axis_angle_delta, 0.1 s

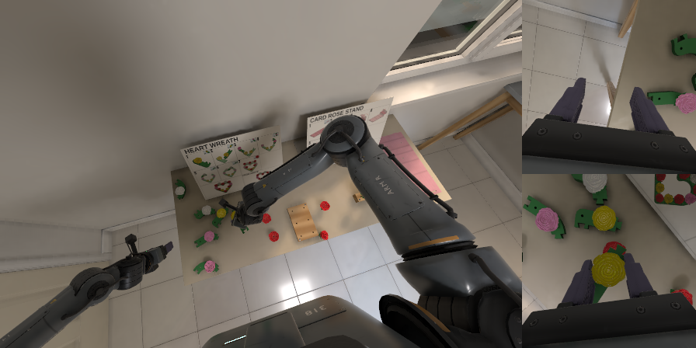R 350 54 110, 19 30 -93, 85 -52 1, 43. L 308 379 107, 30 1 -95, 5 -100 0, 66. Base. Camera 214 -16 893, 35 -10 -93, -28 -96 0

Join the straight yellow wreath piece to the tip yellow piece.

right position: -0.8 1.6 -0.5; rotation: 0.00 0.00 1.00 9.0; gripper: 3.4
left position: 0.0 0.0 0.0
base: 0.0 0.0 0.0
